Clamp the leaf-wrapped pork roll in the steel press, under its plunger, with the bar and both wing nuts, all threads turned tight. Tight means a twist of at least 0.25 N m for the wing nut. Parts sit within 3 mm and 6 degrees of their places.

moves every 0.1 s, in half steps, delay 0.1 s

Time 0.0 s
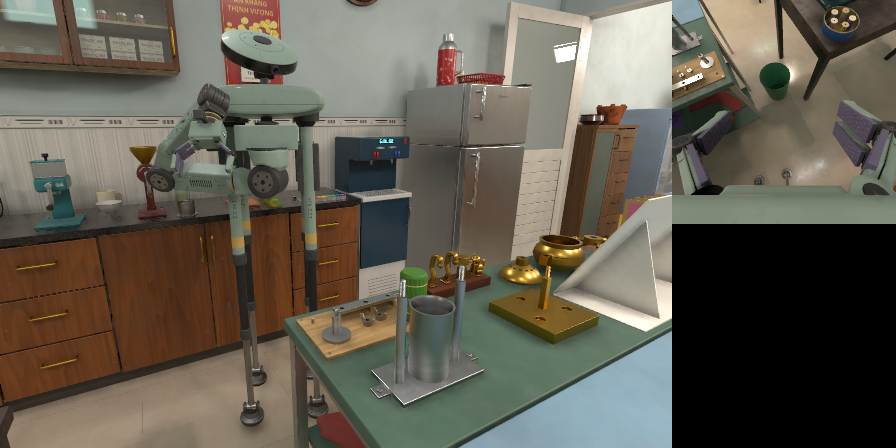C515 R413528481502576435400502499120e352539558

hold
B504502501
B513507504
B526514508
B539521511
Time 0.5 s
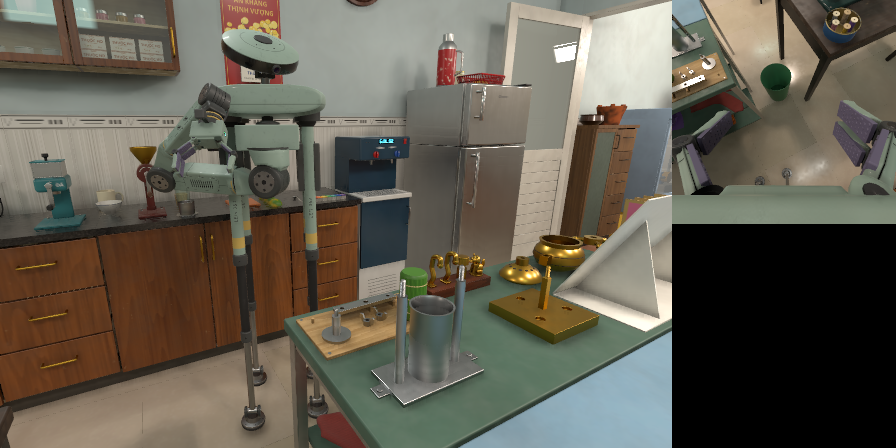C515 R415528478503576435400502498120e354539556

B548527514
B553530515
B554530516
B553529515
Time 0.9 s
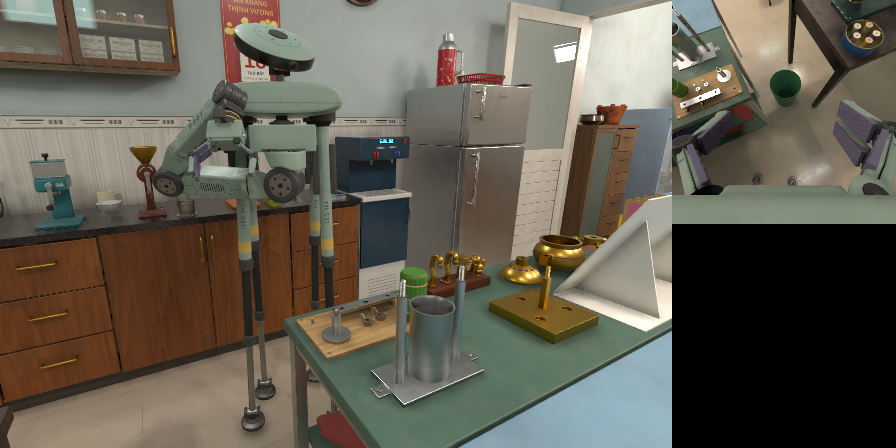C515 R434528459505576435400502494120e368539537

B546525514
B538521511
B527515508
B513507504
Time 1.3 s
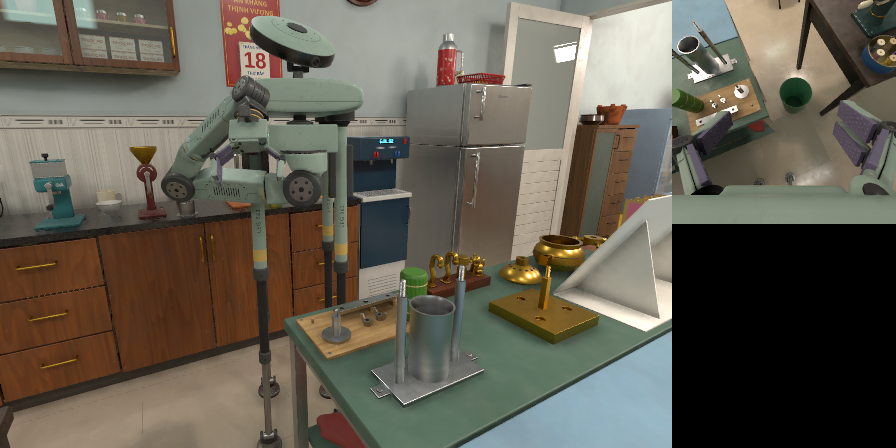C515 R453528442508576436400502490120e385538516

hold
hold
hold
hold
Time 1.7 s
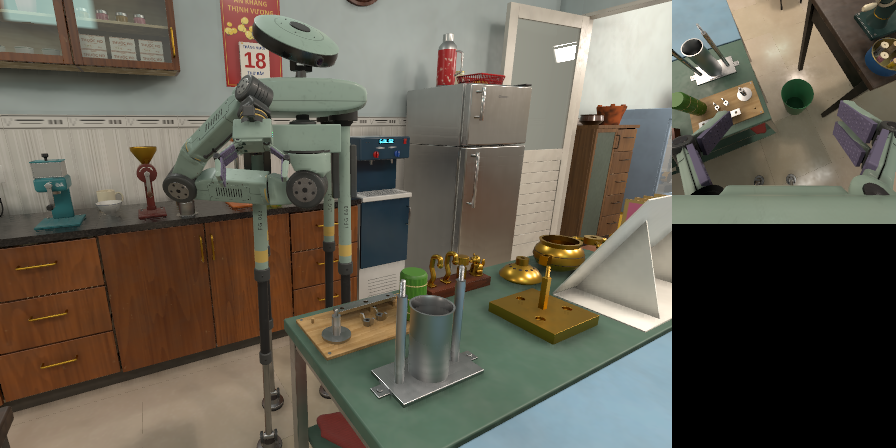C515 R454528441508576435401502490120e387538512

hold
hold
R525504485502500501464e504458505
R553510466506500501500e508420491
R577516453509500501500
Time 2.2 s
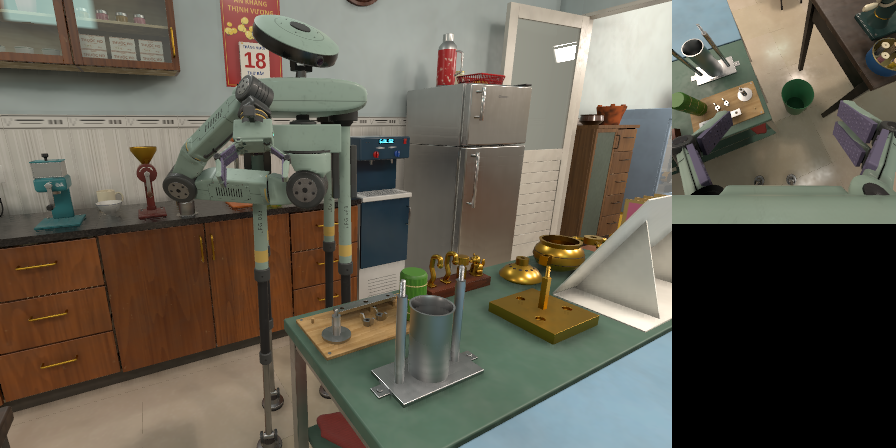C515 R456528439508576436401502490119e387536513

R586518446509500501500
R590518442509500501500e532414400
R593518441509500501500e542424386
R596518445509500501500e552430389
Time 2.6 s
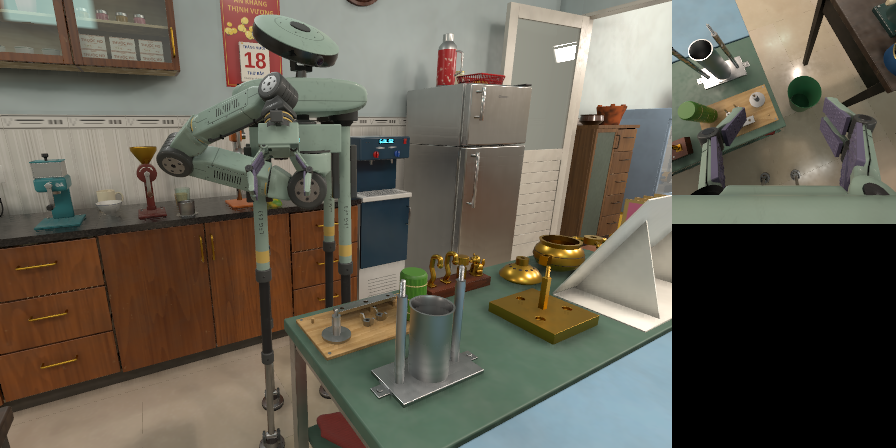C515 R473532428507581441400501490089e392516498

R597520451509500501500e562446381
R601520460511500502500e572472364
R605522469511500502500e579494359
R605524484511500502500e589496374
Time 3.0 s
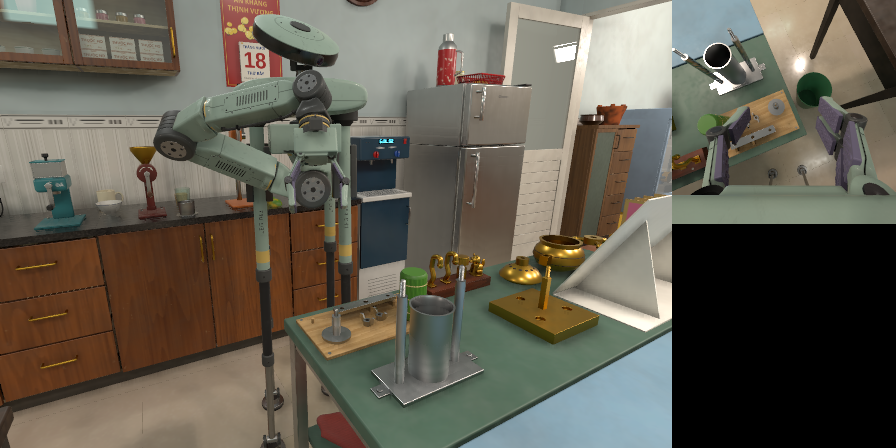C515 R492536418506585448400501491084e404505473

R606524498513500501500e593486399
R606524517513500501500e596494406
R600526532513500501500e596496420
R598530542513500501500e597492435
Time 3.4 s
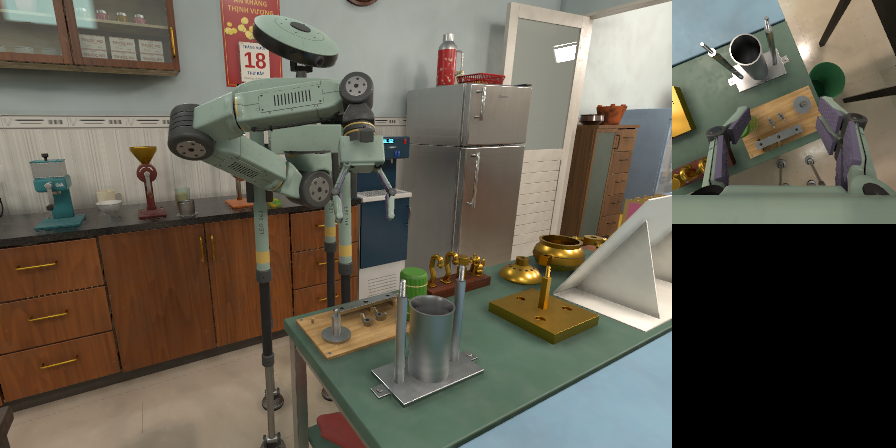C515 R517541418504590458400500491084e428503445

R593534544513500501500e597510435
R575544538511500502500e580522443
R556558527509500501500
R531570514
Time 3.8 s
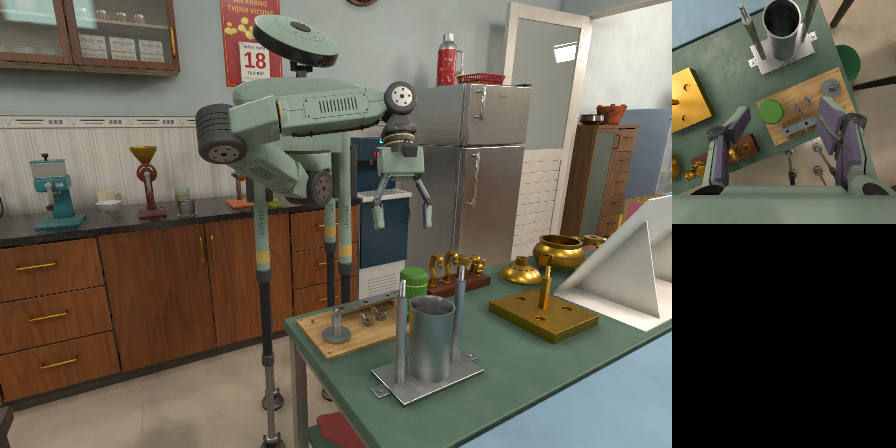C515 R535550426502594466400499492084e446505434

R513572505
R504568500
R501556498
R498538499
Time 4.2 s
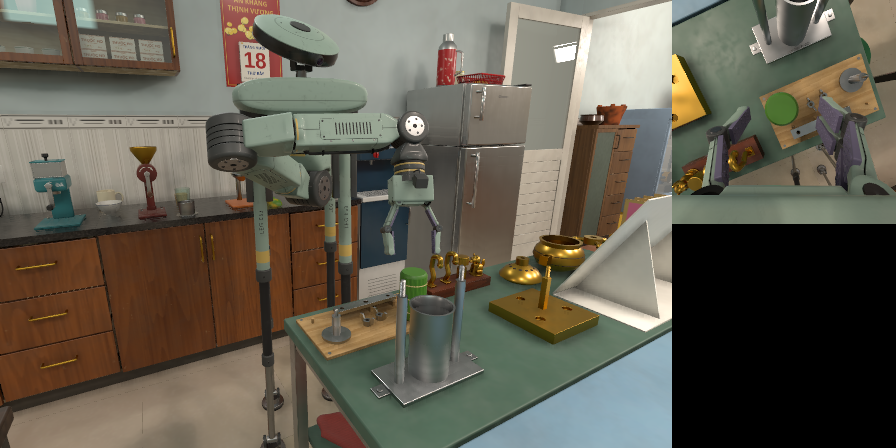C515 R538564427502594467400500492084e447510431

R498520499
R500510500
R500506500
hold
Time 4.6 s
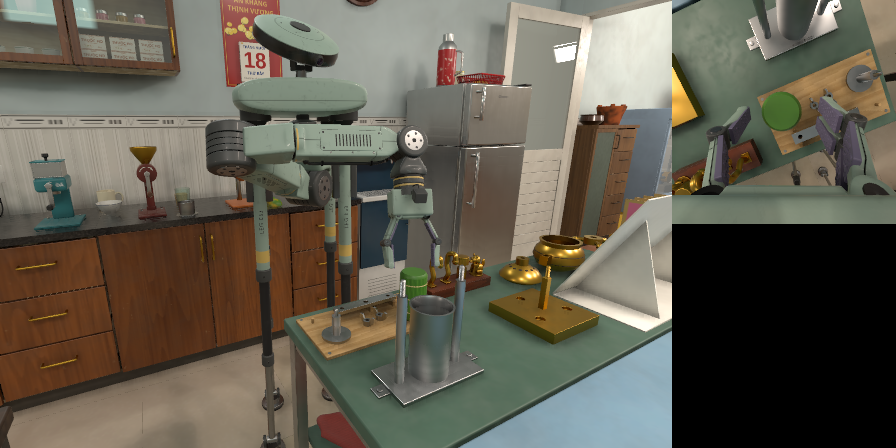C515 R538568426503594467400500492084e447511431

hold
hold
R503502499
R504508500
R504514500
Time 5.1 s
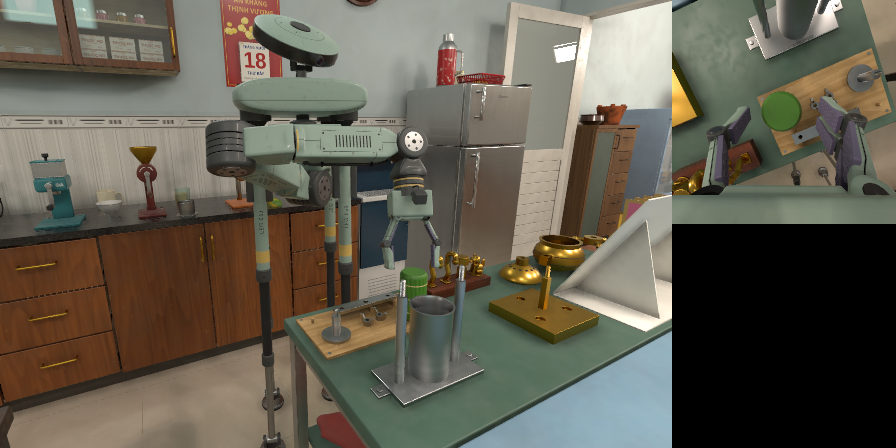C515 R538569426503594467400500491084e447511430

R502518501
R500518500
R500514500
R500508500
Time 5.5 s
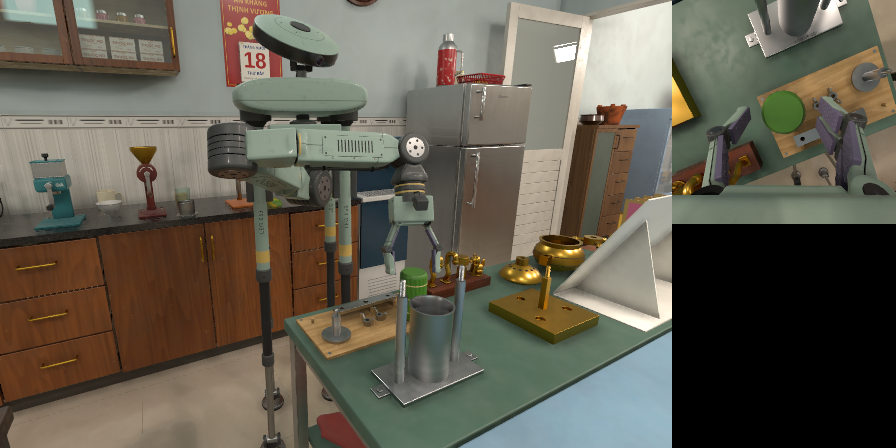C515 R538572426503594467400500491084e448512430

hold
hold
R500500500500500500462
hold
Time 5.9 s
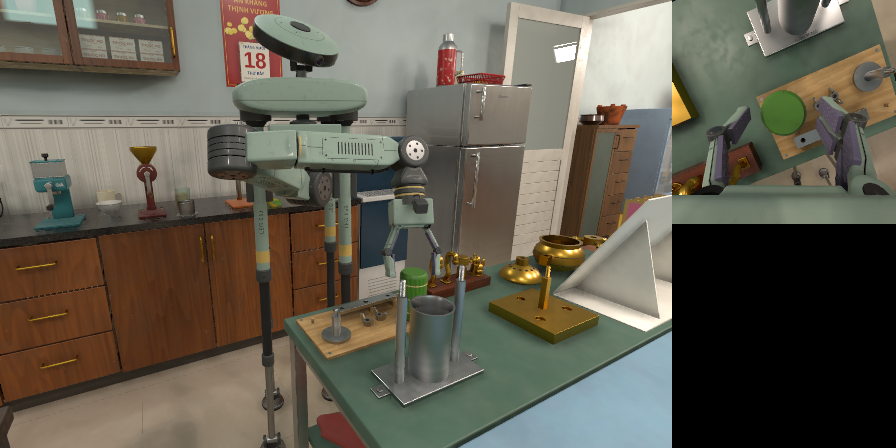C515 R538573426503594467400500491084e448513430

hold
hold
hold
hold
